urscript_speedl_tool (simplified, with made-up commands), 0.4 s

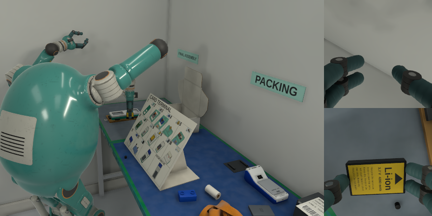R -170 573 1404, 0 100 1, -12 -1 99, 66, tips 0 -43 145, 12 40 146, -12 40 147. L -496 169 1665, 54 -23 81, -59 -79 17, 33, tips 0 26 146, 12 -24 147, -12 -25 147. Base. Camera 659, 1 35 94, 100 -4 0

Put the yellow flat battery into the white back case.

right: speedl(in_tool([0.046, 0.075, -0.003, 0.01, 0.01, 0.71]), a=5)
right: rq_move(152)
right: set_thumb([0.000, 0.000, 0.000])
right: set_index([0.000, 0.000, 0.000])
right: set_middle([0.000, 0.000, 0.000])
left: speedl(in_tool([0.000, 0.000, 0.000, 0.00, 0.00, 0.00]), a=5)
left: rq_move(188)
left: set_thumb([0.000, 0.000, 0.000])
left: set_index([0.000, 0.000, 0.000])
left: set_middle([0.000, 0.000, 0.000])
set_base([0.000, 0.000, 0.000])
